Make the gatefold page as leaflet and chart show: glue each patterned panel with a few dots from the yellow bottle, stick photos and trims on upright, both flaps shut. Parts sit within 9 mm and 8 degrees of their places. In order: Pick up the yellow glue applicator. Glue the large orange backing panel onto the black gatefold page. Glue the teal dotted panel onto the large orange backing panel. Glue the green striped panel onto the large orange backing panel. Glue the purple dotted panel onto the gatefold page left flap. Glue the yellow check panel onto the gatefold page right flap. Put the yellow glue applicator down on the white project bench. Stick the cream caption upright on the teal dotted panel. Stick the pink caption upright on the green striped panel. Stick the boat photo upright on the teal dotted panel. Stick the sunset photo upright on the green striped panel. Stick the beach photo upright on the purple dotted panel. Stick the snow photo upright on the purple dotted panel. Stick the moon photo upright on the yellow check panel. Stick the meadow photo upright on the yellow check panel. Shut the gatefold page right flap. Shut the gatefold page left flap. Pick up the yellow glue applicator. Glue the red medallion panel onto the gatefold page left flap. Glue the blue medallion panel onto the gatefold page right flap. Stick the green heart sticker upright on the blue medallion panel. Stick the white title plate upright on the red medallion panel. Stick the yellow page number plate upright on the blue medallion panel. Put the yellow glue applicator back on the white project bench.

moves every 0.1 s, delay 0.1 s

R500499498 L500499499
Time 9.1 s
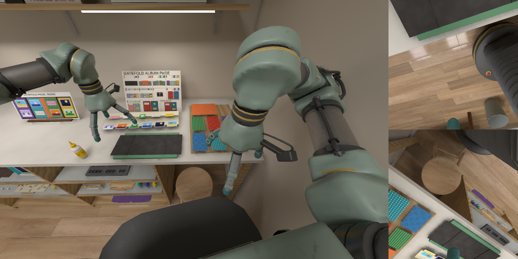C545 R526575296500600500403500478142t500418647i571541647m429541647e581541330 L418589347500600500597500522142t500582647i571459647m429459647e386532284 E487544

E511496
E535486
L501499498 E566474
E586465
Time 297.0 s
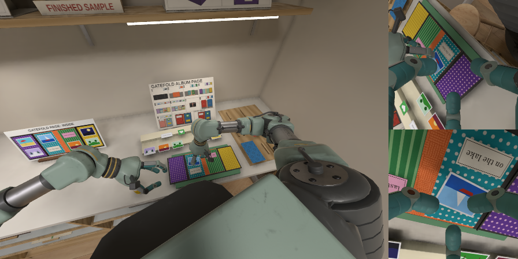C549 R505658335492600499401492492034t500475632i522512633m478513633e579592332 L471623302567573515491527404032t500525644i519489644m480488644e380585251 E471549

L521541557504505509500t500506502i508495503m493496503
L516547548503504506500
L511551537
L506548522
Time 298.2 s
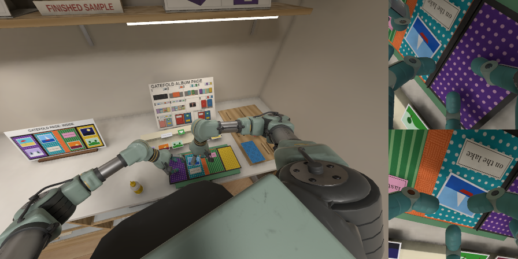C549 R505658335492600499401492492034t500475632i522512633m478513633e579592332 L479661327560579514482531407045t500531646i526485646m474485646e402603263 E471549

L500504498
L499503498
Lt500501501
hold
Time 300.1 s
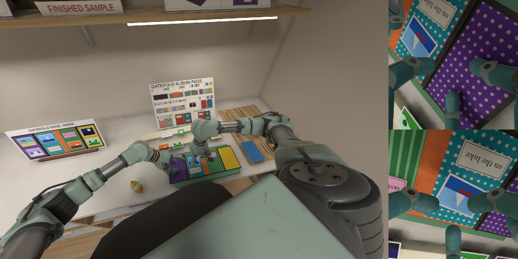C549 R505658336492600499401492492034t500475632i522512633m478513633e579592333 L479662328560579514482530406043t500529646i526485646m475485647e403603264 E471549

R500500500 Lt500508503
R500508500 Lt500508503
R499517500 Lm496500501
R499519499 Lt500509503
R499515499
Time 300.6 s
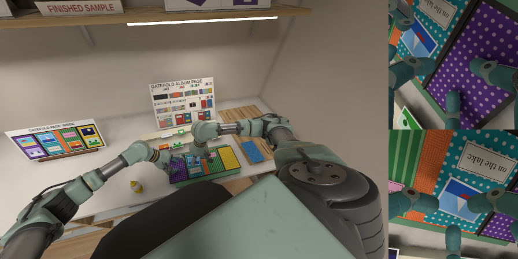C549 R504663336492600499401492492034t500475632i522512633m478513633e578595332 L479662328560579514482530406043t500529646i526485646m475485647e403603264 E471549

R499511499
R499509500 L500509498
R500506500 Lt500510502m495500500
R500504500
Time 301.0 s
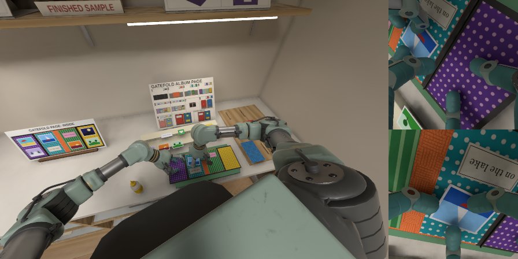C549 R504666336492600499401492492034t500475632i522512633m478513633e578597331 L479662328560579514482530406044t500529646i526485646m475485647e403603264 E471549

hold
R500500499 Lt500510503m495499501
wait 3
R500501500i500501500 Lm495499502
R500502500t500499501 Lt500511503
hold
hold
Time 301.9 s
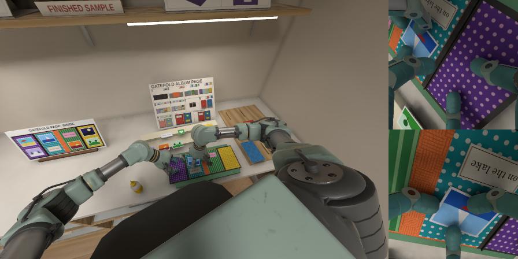C549 R504667336492600499401492492034t500476632i521512632m478513632e578597331 L479662328560579514482530406044t500530646i526485646m474485646e403603264 E471549

Lt500510504
Lm495498502
hold
Rt500498502
Ri501501500
hold
Lt500511502
hold
R500502499i500499500
R500503499t500498503
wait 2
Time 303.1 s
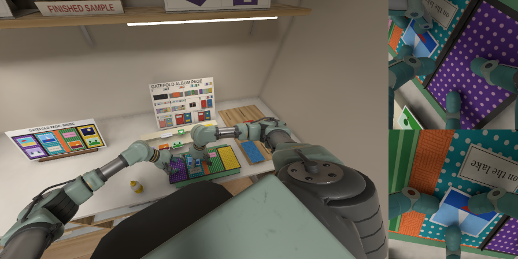C549 R504667336493600500401493492034t500476632i522512632m478513632e578597331 L479662329560579514482530406044t500530646i526485646m474485646e403603264 E471549

Rt500497503 Lm494498501
Lt500510502
hold
Lt500509503
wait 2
R499502499499500503500t500496503
R498502499499500506500t500496504 Lm494499502
R498502499
hold
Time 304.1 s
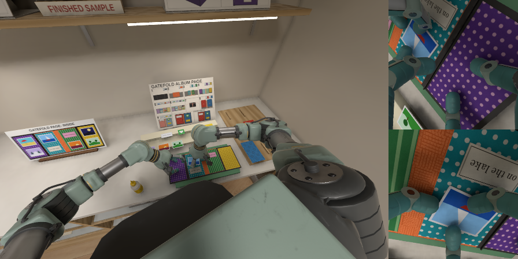C549 R504667336489599499401489492035t500474632i522512632m478513632e580597330 L479662328560579514482530406044t500530646i526485646m474484646e403604264 E471549

hold
hold
R497504499
R496504499t500498503
hold
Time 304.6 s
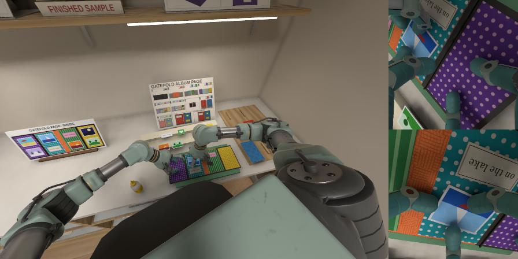C549 R503667336488599499401488492035t500473633i522512632m478513632e579597331 L479662329560579514482531406044t500530646i526485646m474484647e403604265 E471549

Rt500499503
hold
Rt500500503
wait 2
R496504499
R495504499t500500502 Lm494499502
hold
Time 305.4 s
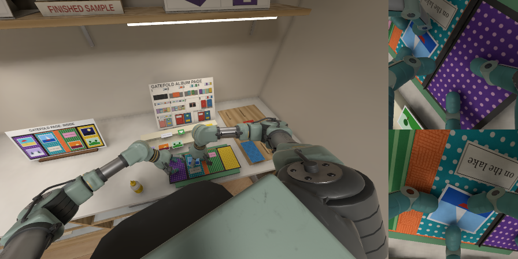C549 R503667336489599499401489492035t500474633i522512632m478513632e578598331 L479662329560579514482530406044t500530646i526485646m474484647e402604265 E471549

Rt500501502
R496504498t500502502
Lm494499502
Rt500503501
hold
Rt500504501
hold
R496504499500499498500t500505501
R496505499500499494500
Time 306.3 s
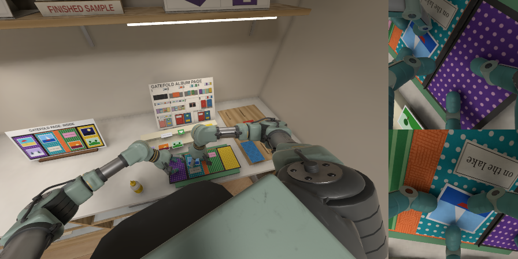C549 R503667336490599500401490492035t500474633i522512632m478513632e577598331 L479662329560579514482531406044t500530646i526485646m474485647e402603265 E471549

R495504499500500494500 Lm493499501
hold
Rt500505500 Lt500508502
hold
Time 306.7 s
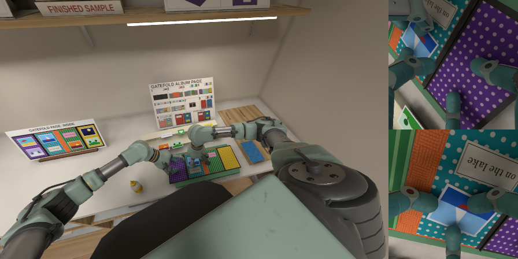C549 R503667336496600500400496492035t500474634i522512632m478513632e574597333 L479662329560579514482530406044t500530646i526485646m474485646e402603265 E471549

L500509498
Rt500505499
Lt500508503
Rt500506499
R495503498500500498500
R495502498500500495500
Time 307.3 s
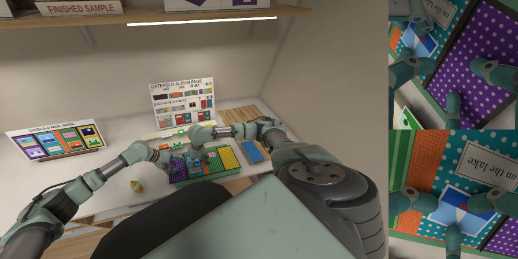C549 R503667336497600500400497492035t500474633i522512632m478513632e573598333 L479662329560579514482530406044t500530646i526485646m474485646e402603265 E471549

R495502498500500495500t500506498
Ri500501501
hold
Rt500507497m500501501 L500509498501500500500
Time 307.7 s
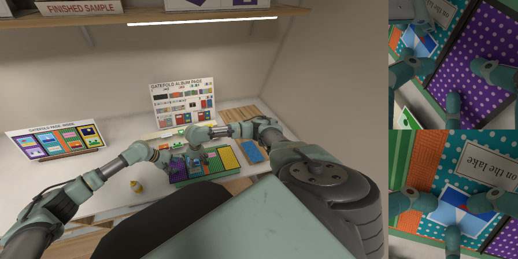C549 R503667336502600500400502492034t500474634i522512632m478512632e571597334 L479662328560579514482530406045t500530646i526485646m473485646e402603264 E471549

Lm494500502
Ri499502502m500501502
Rt500507496
R496502498500500499500t500508496
R496502498500500497500i500502502
R496501498500500495500t500508495 Lm493499502
R496501498500500495500i501502502
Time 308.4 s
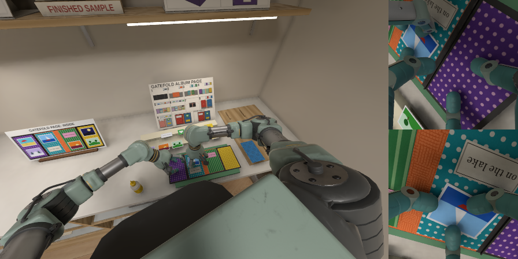C549 R503667336505600501400505492034t500474634i521512632m479512632e569597335 L479662329560579514482531406044t500530646i526485646m474485647e402603264 E471549

Rm499502502 Lt500507503
Rt500509494
R497502498i501503502
Ri502503502
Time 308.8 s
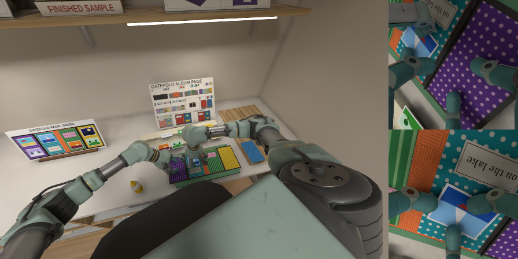C549 R503667336507600501401507492034t500474634i521512632m479512632e568597335 L479661328560579514482530406044t500530647i526485646m474485647e402603264 E471549

Rt500509493
Ri502502503 Lt500507502
Rm498502503
R496502498500500497500
